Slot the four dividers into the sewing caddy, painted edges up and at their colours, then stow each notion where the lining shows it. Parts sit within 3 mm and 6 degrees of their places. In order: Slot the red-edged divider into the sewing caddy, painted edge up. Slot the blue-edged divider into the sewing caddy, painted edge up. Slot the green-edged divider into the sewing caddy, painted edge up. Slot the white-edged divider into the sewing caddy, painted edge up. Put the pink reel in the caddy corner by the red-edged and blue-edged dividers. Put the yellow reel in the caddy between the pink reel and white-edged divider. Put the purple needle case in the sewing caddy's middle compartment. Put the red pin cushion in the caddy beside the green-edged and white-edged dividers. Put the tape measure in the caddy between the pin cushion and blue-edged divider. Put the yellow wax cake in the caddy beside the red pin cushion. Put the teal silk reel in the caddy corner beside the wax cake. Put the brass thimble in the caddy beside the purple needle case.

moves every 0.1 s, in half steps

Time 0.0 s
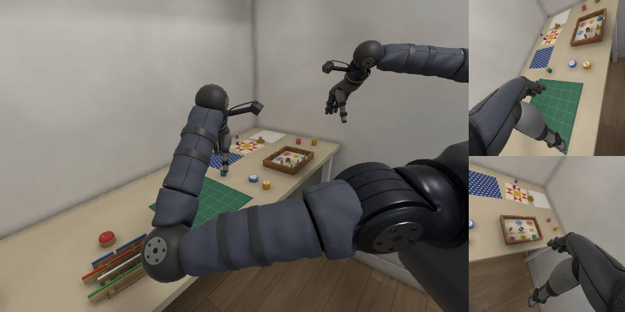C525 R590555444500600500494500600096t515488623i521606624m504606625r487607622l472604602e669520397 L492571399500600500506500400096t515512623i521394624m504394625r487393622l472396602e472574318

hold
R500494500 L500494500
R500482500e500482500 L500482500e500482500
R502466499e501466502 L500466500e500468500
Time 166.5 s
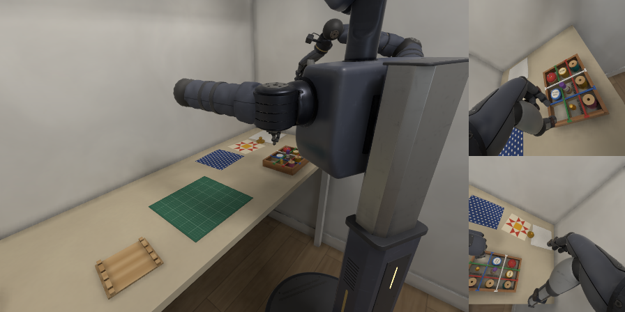C525 R582534514500600500450500587096t515488623i521606624m504606625r487607622l472604602e672508492 L544594493500600499452499412010t515471624i515435626m506456570r490460562l479460557e461525438

L400458465500488500500m500500502r500500502l500500502
L398466461498488501500m500500502r500500502
L399466463498490501500m500500502r500500502
L407470468500490500500r500500502
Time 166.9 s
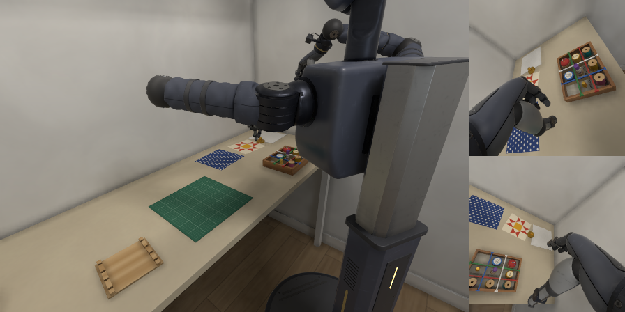C525 R582533514500600500450500587096t515488623i521606624m504606625r487607622l472604602e672508492 L521585485500600499460499408010t515471624i515435626m506456573r490460565l478461559e449521414

L419474472501490502500e478492412
L444480480m500500501e488492438
L466488489500496500500
L485496495
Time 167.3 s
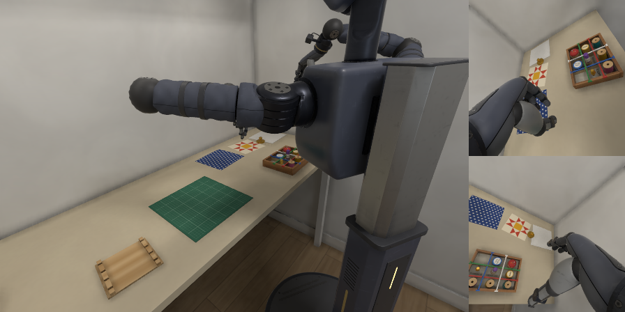C525 R582533514500600500450500587096t515488623i521606624m504606625r487607622l472604602e672508492 L508581481500600500465500406010t515471624i515435626m506456574r490460566l478461559e445521399

L496498501498500501500
hold
L500500500
hold
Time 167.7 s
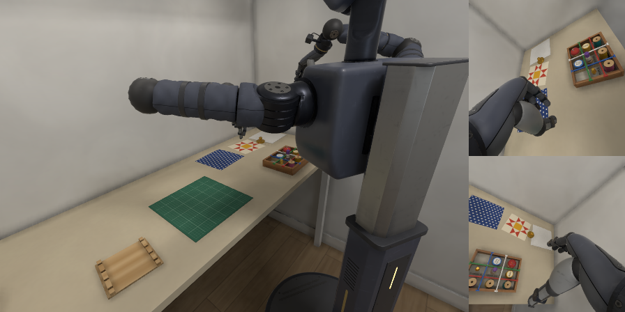C525 R582533514500600500450500587096t515488623i521606624m504606625r487607622l472604602e672508492 L507580481499600500465499406010t515471624i515435626m506456574r490460566l478461559e445521399

hold
hold
hold
hold
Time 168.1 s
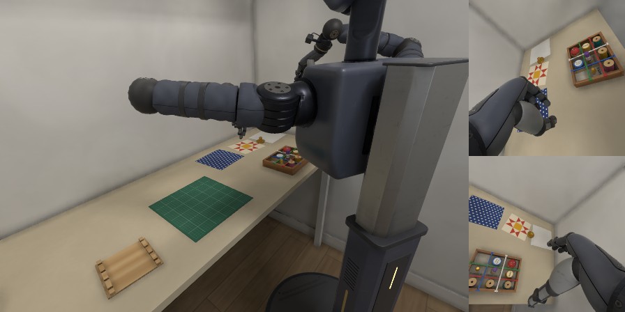C525 R582533514500600500450500587096t515488623i521606624m504606625r487607622l472604602e672508492 L507581481499600500465499406010t515471624i515435626m506456574r490460566l478461559e445521399

hold
hold
hold
hold
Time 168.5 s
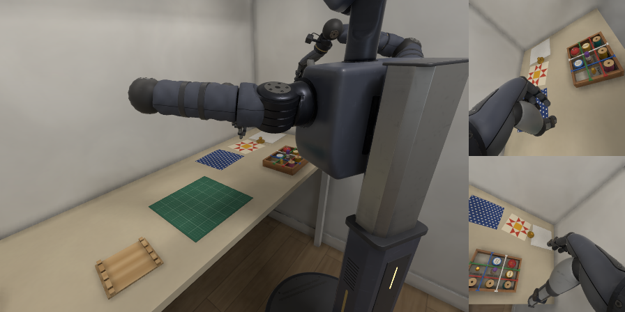C525 R582533514500600500450500587096t515488623i521606624m504606625r487607622l472604602e672508492 L507581481499600500465499406010t515471624i515435626m506456574r490460566l478461559e445521399

done
